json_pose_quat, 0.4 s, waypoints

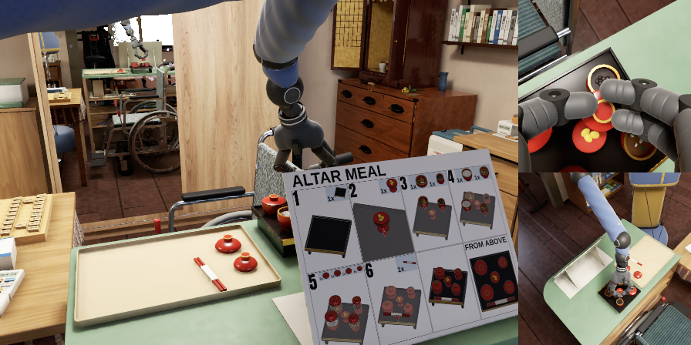R 1084 -245 132, 48 -5 -88, 23 -96 17, 7, tips 0 -18 159, 15 5 159, -15 17 160. Base. Camera 117 -639 502, 83 46 -33, 48 -87 0
{"arm": {"position": [1.084, -0.245, 0.132], "rotation": [0.058, 0.959, 0.132, 0.243], "gripper": 0.007, "thumb": [0.000, -0.018, 0.159], "index": [0.015, 0.005, 0.159], "middle": [-0.015, 0.017, 0.160]}, "base": [0.000, 0.000, 0.000]}

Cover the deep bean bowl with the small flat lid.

{"arm": {"position": [1.092, -0.245, 0.130], "rotation": [0.047, 0.963, 0.131, 0.231], "gripper": 0.000, "thumb": [0.000, -0.015, 0.157], "middle": [-0.015, 0.014, 0.159]}}
